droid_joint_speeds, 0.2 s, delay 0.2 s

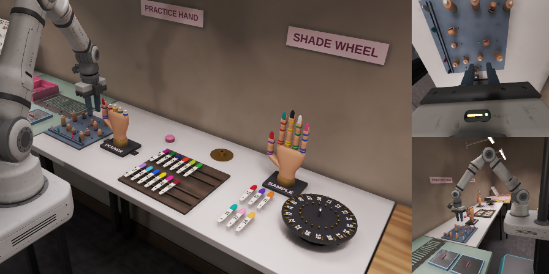R joints -26 33 106 -1 41 116, 527 230 897, 0 -1 -100, 100 1 0, 27. Torso joints 490. Base. Camera -357 -896 1558, 72 49 -49, 58 -82 4

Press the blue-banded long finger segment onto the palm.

[-0.01, 0.01, -0.01, 0.00, 0.00, 0.01, 0.75, 0.000, 0.000, 0.000, 0.00]
